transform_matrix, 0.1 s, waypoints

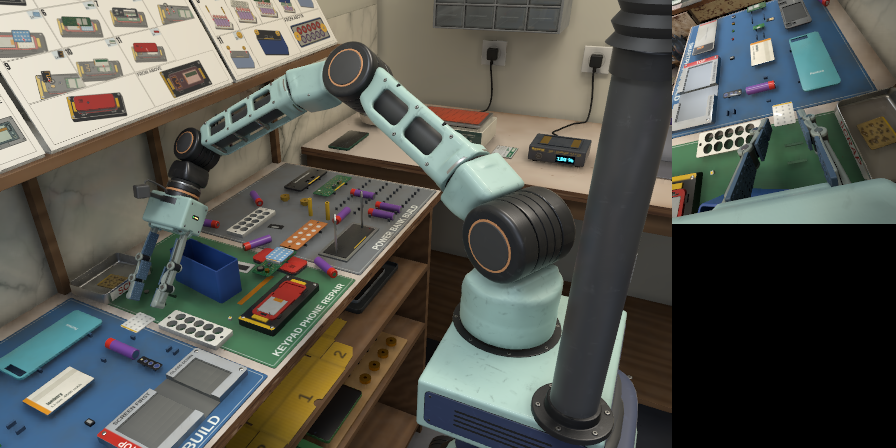R 639 116 43, -2 67 -74, 100 3 0, 47. Base. Camera -89 671 623, 45 -76 -47, -87 -49 -4
matrix: -0.021 1.000 -0.019 0.639 0.742 0.029 0.670 0.116 0.670 0.000 -0.742 0.043; gripper: 0.047
base: 0.000 0.000 0.000

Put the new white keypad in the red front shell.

matrix: -0.020 1.000 -0.018 0.637 0.744 0.026 0.668 0.145 0.668 0.000 -0.744 0.035
